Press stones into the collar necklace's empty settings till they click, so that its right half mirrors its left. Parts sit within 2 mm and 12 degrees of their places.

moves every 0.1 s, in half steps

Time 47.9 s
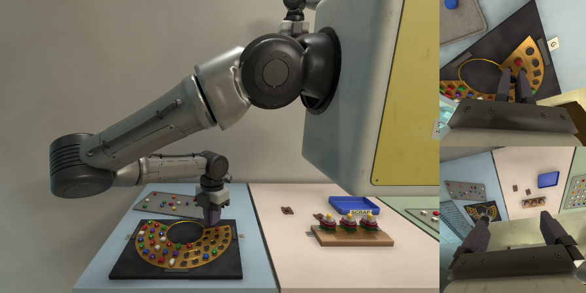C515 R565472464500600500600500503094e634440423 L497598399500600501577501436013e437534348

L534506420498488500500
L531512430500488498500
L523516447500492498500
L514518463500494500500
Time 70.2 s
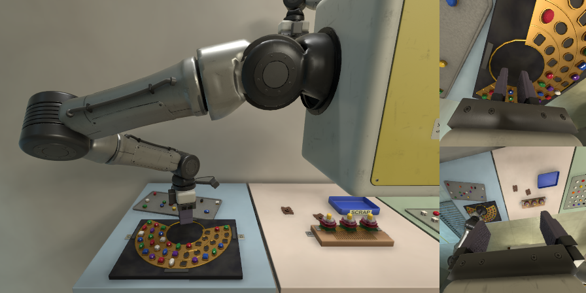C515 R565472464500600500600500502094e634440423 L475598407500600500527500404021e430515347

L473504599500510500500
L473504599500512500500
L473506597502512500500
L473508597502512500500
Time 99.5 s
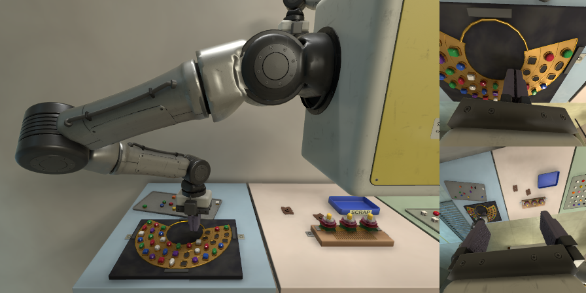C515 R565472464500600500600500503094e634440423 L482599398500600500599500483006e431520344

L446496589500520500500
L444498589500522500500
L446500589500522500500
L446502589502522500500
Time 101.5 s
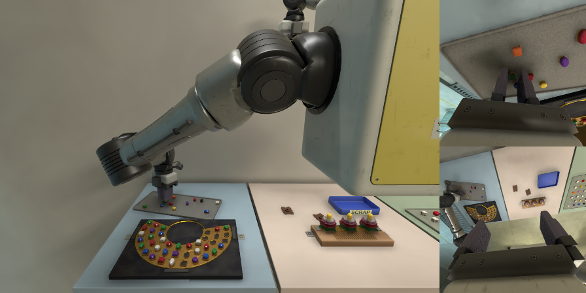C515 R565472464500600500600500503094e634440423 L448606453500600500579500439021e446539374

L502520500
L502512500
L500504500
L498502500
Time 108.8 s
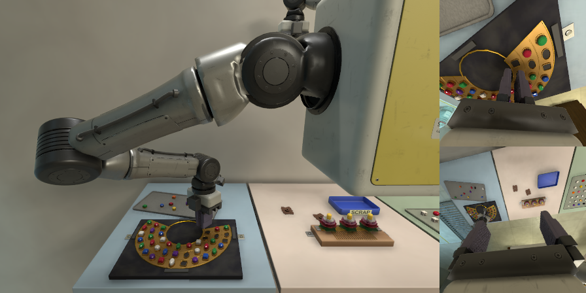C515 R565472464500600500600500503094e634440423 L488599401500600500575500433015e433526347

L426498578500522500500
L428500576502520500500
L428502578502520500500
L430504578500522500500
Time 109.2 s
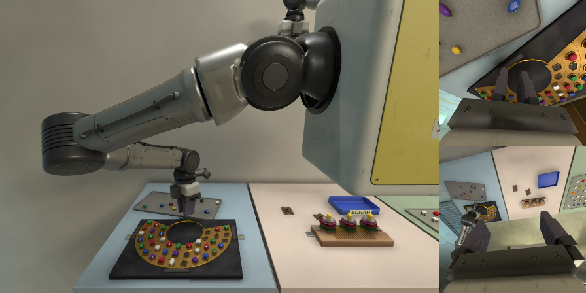C515 R565472464500600500600500502094e634440423 L472599418500600500563500423021e433525352

L428504578500522500500
L428506576500522500500
L430508576500522502500
L435512571502522502500
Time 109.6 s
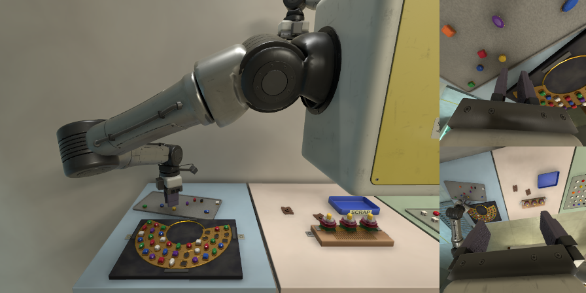C515 R565472464500600500600500503094e634440423 L457600434500600500550500413021e436529359

L443512563502520500500
L456514546500516500500
L469514530500512502500
L487518515
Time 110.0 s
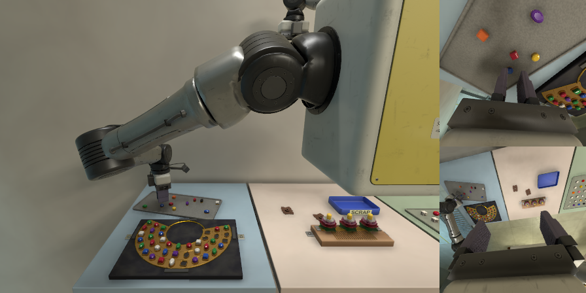C515 R565472464500600500600500503094e634440423 L447602445501600500539500408021e440533367

L496520504
L502514500
hold
hold
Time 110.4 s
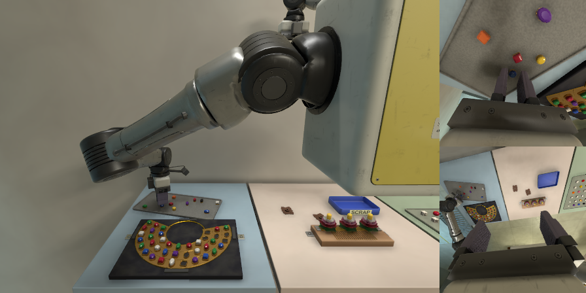C515 R565472464500600500600500503094e634440423 L446605445500600500538500408021e441535367

hold
L500510500500502500500
L500520500
L500520500
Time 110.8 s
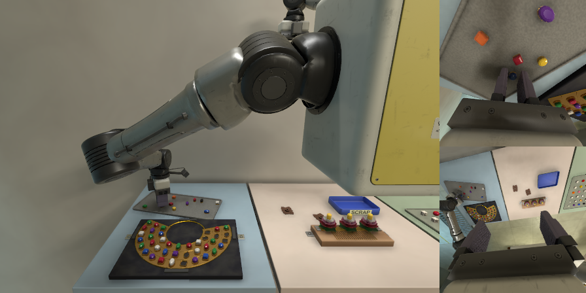C515 R565472464500600500600500502094e634440423 L446608445500600500537500407021e442536368

L500512500
hold
L500502500
L500500500500500500479
hold
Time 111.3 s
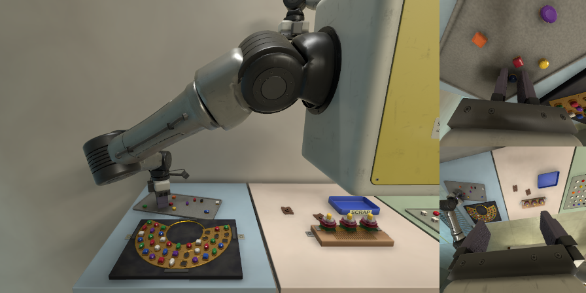C515 R565472464500600500600500502094e634440423 L446609445500600500537500407021e442536368

hold
L500500500
hold
hold
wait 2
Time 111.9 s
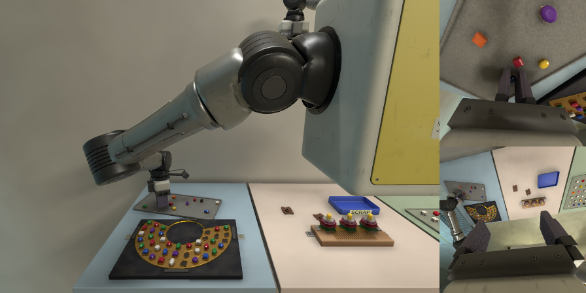C515 R565472464500600500600500502094e634440423 L446609445500600500537500407013e442536368

L500482500
L502464496
L513460483500492500500
L532468462500486500500
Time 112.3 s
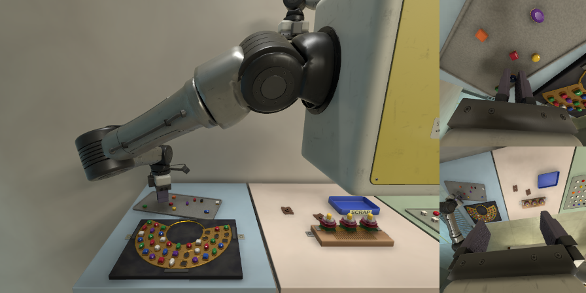C515 R565472464500600500600500503094e634440423 L448602443500600500541500409013e440533366

L553476439500480500500
L566482423500476500500
L574486414498476498500
L576488412498476498500
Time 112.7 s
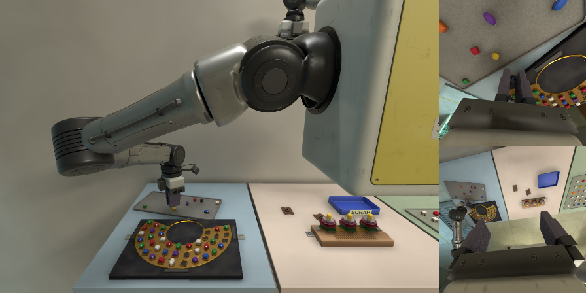C515 R565472464500600500600500503094e634440423 L463598427500600500556501417013e435527356

L574492414500474498500
L574496414500474498500
L576500414498474500500
L574504416498474500500
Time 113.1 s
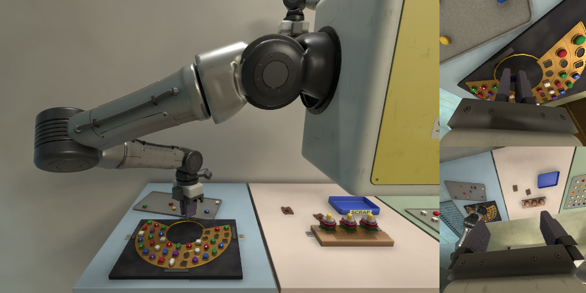C515 R565472464500600500600500502094e634440423 L479597408499600500570501429013e432522349

L568508421500476498500
L561510429500476498500
L545514448500480500500
L530518466500486500500
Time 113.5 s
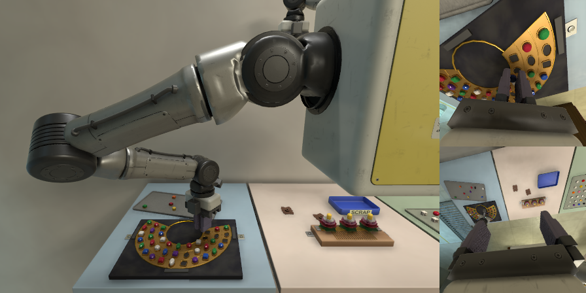C515 R565472464500600500600500502094e634440423 L490600395500600501581500441013e433524345

L515520485
L504520496
L500514500
hold
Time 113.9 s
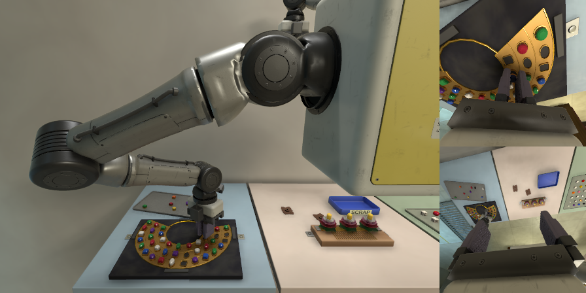C515 R565472464500600500600500502094e634440423 L492603394500600500582500442013e434528344

hold
hold
L498504502
L498508502
L500510500
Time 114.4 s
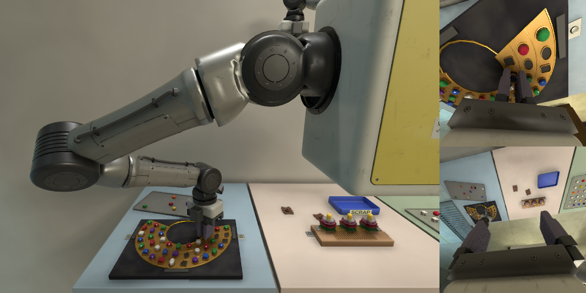C515 R565472464500600500600500503094e634440423 L491604394500600500582500442013e434528344

L500508500500498500510
L500506500500498500504
L500502500500500500500
hold
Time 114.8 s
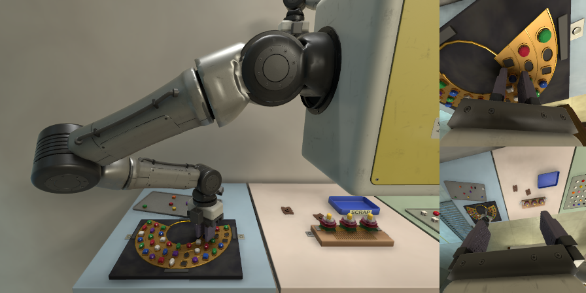C515 R565472464500600500600500502094e634440423 L491605394500600500582500443021e434529344

L500498500
L500490500
L500482500
L500484500
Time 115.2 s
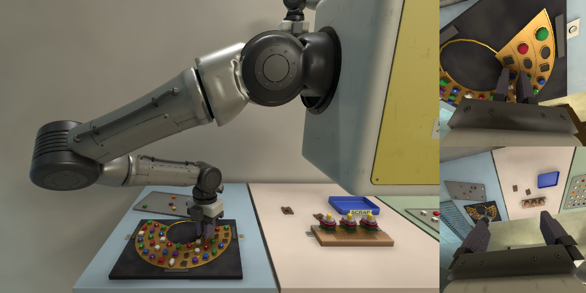C515 R565472464500600500600500502094e634440423 L491603394500600500582500443017e434528344

hold
hold
L500500500500500500483
hold
hold
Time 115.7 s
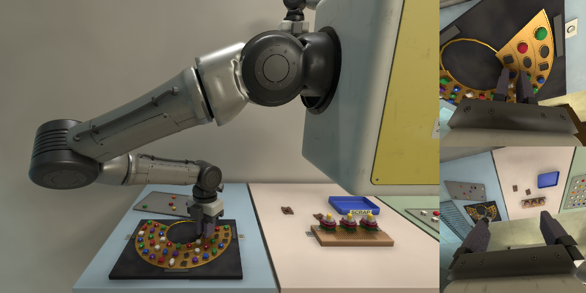C515 R565472464500600500600500502094e634440423 L492602394500600500582500443013e434527344

hold
hold
hold
L500502500
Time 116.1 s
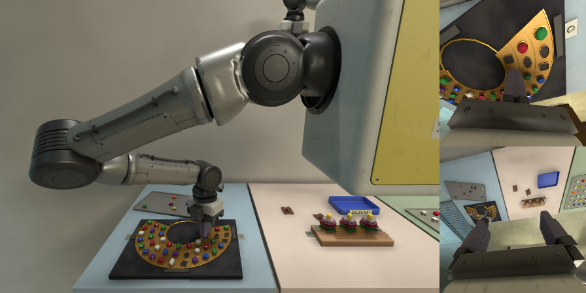C515 R565472464500600500600500502094e634440423 L492602394500600500582500443000e434527344

L500508500
L500514500
L500518500
L500522500
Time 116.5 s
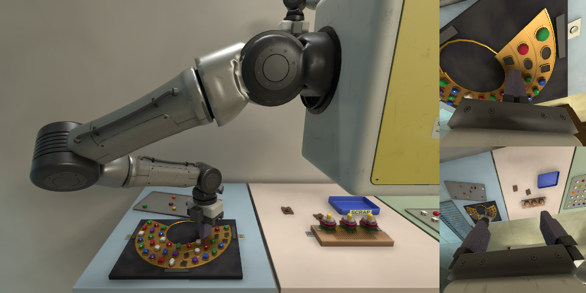C515 R565472464500600500600500503094e634440423 L491604394500600500582500443000e434528344

L500526500
L500530500
hold
hold
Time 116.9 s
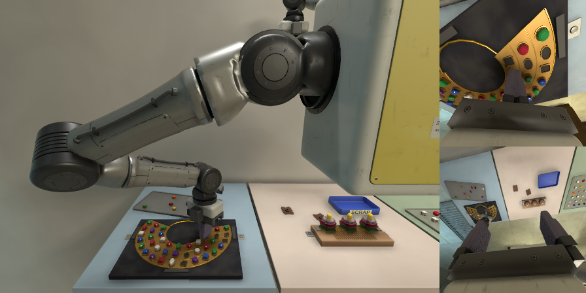C515 R564472464500600500600500503094e634440423 L491604394500600500582500442000e434528344

L500502500
L500476504500498500521
L503466520500492500500
L504472542500484500500
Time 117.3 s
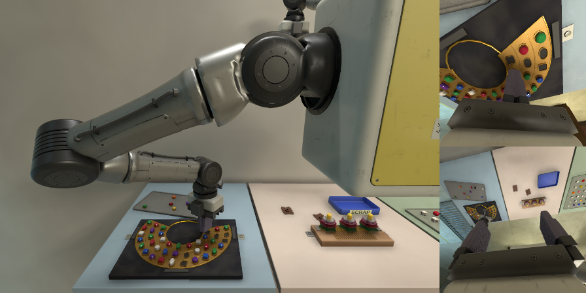C515 R565472464500600500600500502094e634440423 L492600397500600500584500446001e434527345

L509488568500476500500
L514494587500472500500
L515496597500470500500
L515498597502470500500
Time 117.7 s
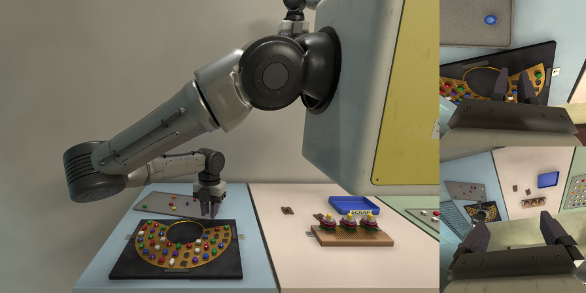C515 R565472464500600500600500502094e634440423 L494598415500600500593500465021e440539353

L515502595502470500500
L515504595500470502500
L515506597500472502500
L515508595500472500500
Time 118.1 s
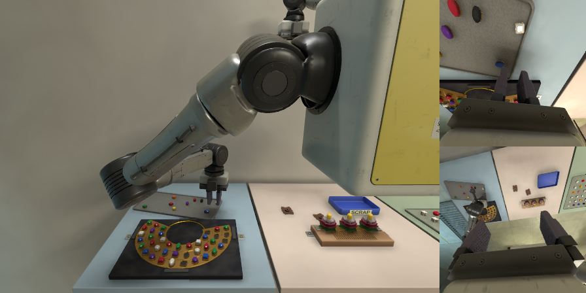C515 R565472464500600500600500502094e634440423 L497599436500600500599500485021e451549366

L512510587500470500500
L510512578502472500500
L507514558502478500500
L504516538502484500500
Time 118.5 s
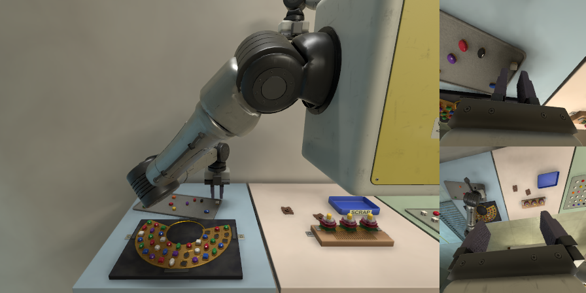C515 R565472464500600500600500502094e634440423 L499602451500600500600500504021e461554378

L501518518500492502500
L500518506
L500512500
L500506498
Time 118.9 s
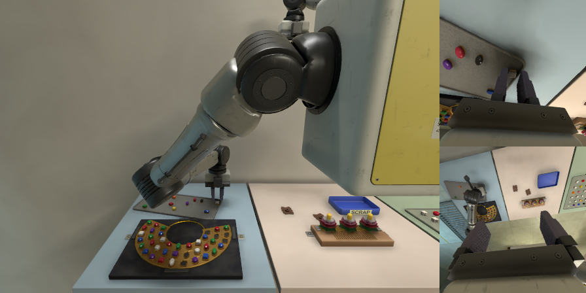C515 R565472464500600500600500503094e634440423 L499605452500600500600501506021e463556379

hold
hold
L500510500
L500520500
L502520500
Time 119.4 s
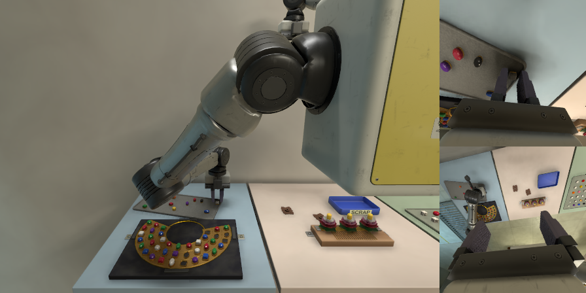C515 R565472464500600500600500503094e634440423 L499607452500600500600500506021e464556379

L500512500
L500504500
hold
L500500500500500500479
hold
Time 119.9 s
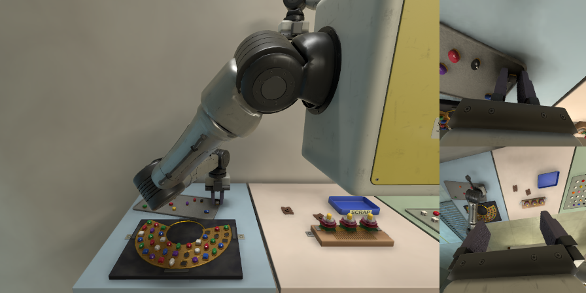C515 R565472464500600500600500502094e634440423 L499609452500600500600500506021e464557379

L500500500
hold
hold
hold
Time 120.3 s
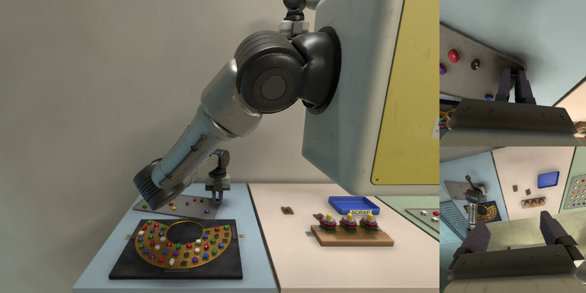C515 R565472464500600500600500502094e634440423 L499609452500600500600500506012e464557379

hold
hold
L500482500
L500464496
L501460480500502500500
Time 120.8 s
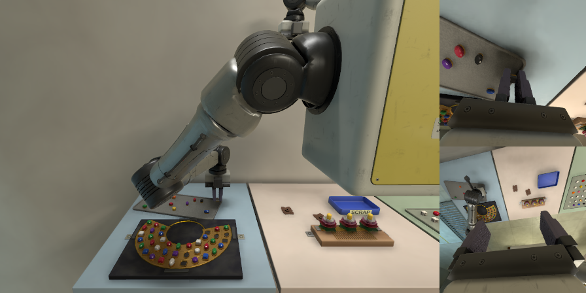C515 R565472464500600500600500502094e634440423 L499604452499600500600501506012e463556379

L504470458500504500500e469486476
L506478428500506500500
L509482407500506498500
L511484399500506498500
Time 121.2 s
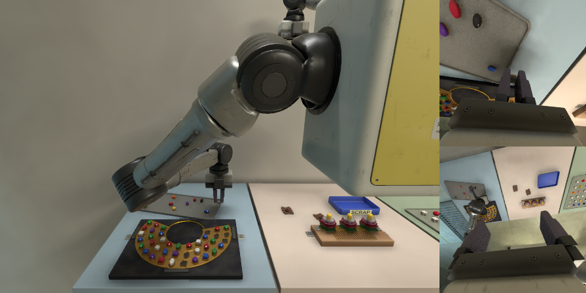C515 R565472464500600500600500503094e634440423 L501599436500600501600500502012e455553370

L511488399498506500500
L509492401498506500500
L509498401498506500500
L509502399500506500500
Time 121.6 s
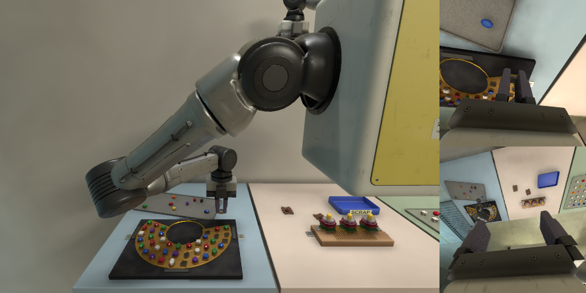C515 R565472464500600500600500502094e634440423 L503597414499600500600501497012e448549357

L511504399500508500500
L509506407500508500500
L508510420498506498500
L507514440498504498500
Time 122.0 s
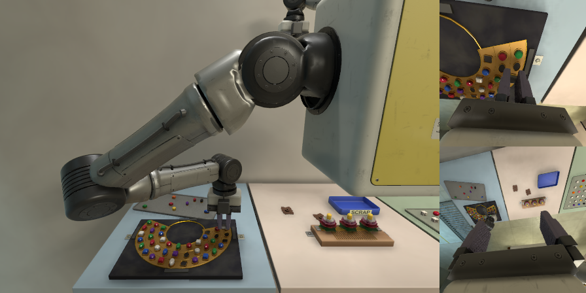C515 R565472464500600500600500502094e634440423 L506599396500600500600500492012e442544346

L504518460500502500500
L503520482
L502520494500502500500
L500512500
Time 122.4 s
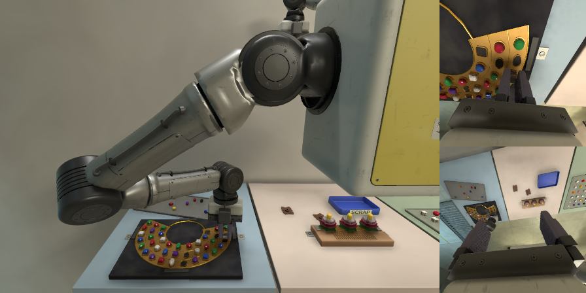C515 R565472464500600500600500502094e634440423 L506603392500600500600500491012e442543342

hold
hold
L500506502
L500510500
L500510500
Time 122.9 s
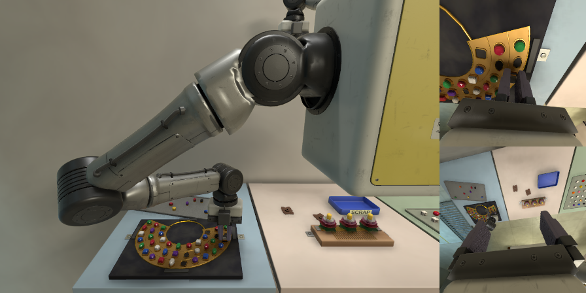C515 R565472464500600500600500502094e634440423 L506604392500600500600500491012e443544342

L500508500500500500510
L500506500500500500504
L500502500
hold
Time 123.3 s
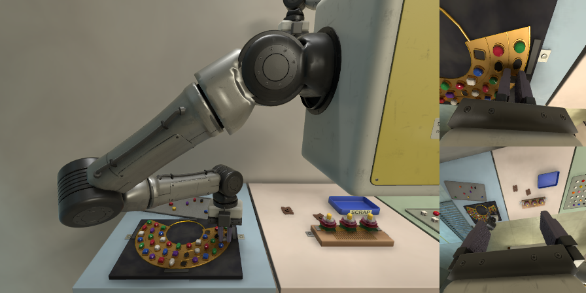C515 R565472464500600500600500502094e634440423 L506605392500600500600500491013e443544342

hold
hold
L500498500
L500490500
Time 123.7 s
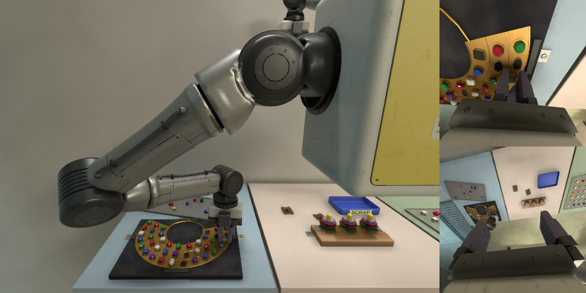C515 R565472464500600500600500503094e634440423 L506605392500600500600500491016e443544342

L500482500
L498486500
L500494500
hold
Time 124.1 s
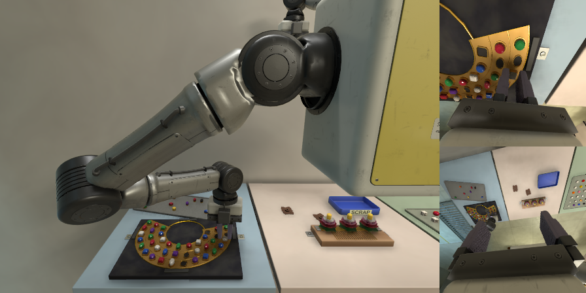C515 R565472464500600500600500502094e634440423 L506603392500600500600500491016e442543342

L502500500500500500483
hold
hold
hold
hold
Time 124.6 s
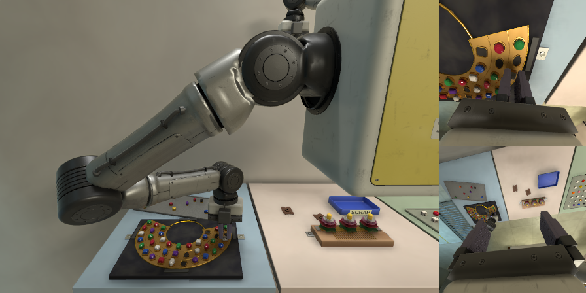C515 R565472464500600500600500502094e634440423 L506603392500600500600500491007e442543343

hold
hold
L500506500
L500514500
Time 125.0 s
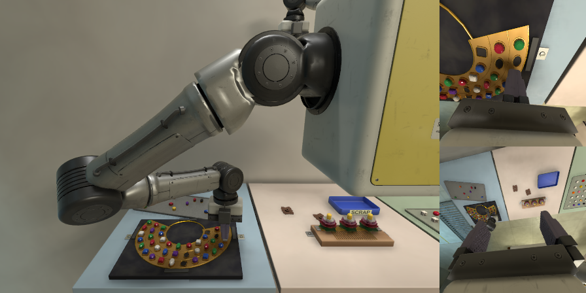C515 R565472464500600500600500502094e634440423 L506603392500600500600500491000e442544342

L500520500
L500522500
L500528500
L500530500
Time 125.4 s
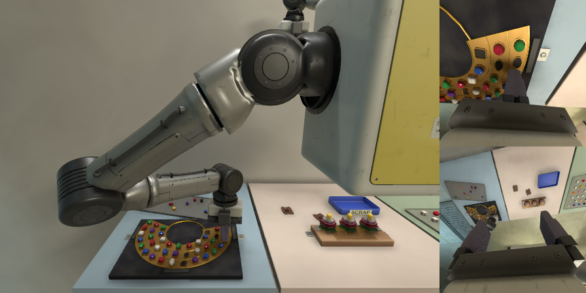C515 R564472464500600500600500503094e634440423 L506604392500600500600500491000e443544342

hold
hold
L500502500
L498476504500498502521
